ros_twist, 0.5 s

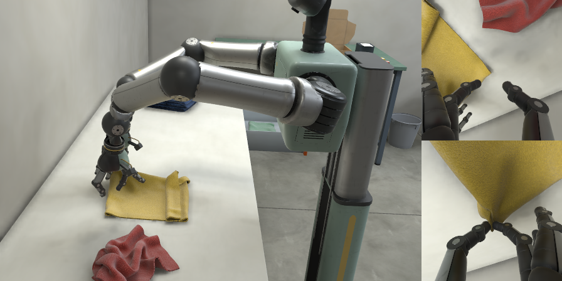R 676 -175 866, 16 -4 -99, 42 91 4, 0, tips 0 -10 144, 23 82 144, 0 8 145, -23 83 143. L 635 93 926, 13 -12 -98, 71 70 1, 38, tips 0 29 145, 23 -101 131, 0 -27 147, -23 -103 129. Base. Camera 344 1246 1625, -1 -91 -41, -100 -1 5

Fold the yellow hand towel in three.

right_twist: {linear: {x: 0.028, y: -0.021, z: 0.090}, angular: {x: -0.02, y: -0.27, z: 0.27}}
right_gripper: {position: 0.000}
right_thumb: {thumb_x: 0.000, thumb_y: 0.000, thumb_z: 0.000}
right_index: {index_x: 0.000, index_y: -0.008, index_z: 0.002}
right_middle: {middle_x: 0.000, middle_y: 0.000, middle_z: 0.000}
right_ring: {ring_x: 0.000, ring_y: -0.008, ring_z: 0.004}
left_twist: {linear: {x: 0.000, y: 0.000, z: 0.000}, angular: {x: 0.00, y: 0.00, z: 0.00}}
left_gripper: {position: 0.038}
left_thumb: {thumb_x: 0.000, thumb_y: 0.000, thumb_z: 0.000}
left_index: {index_x: 0.000, index_y: 0.000, index_z: 0.000}
left_middle: {middle_x: 0.000, middle_y: 0.000, middle_z: 0.000}
left_ring: {ring_x: 0.000, ring_y: 0.000, ring_z: 0.000}
cmd_vel: {linear: {x: 0.000, y: 0.000}, angular: {z: 0.000}}
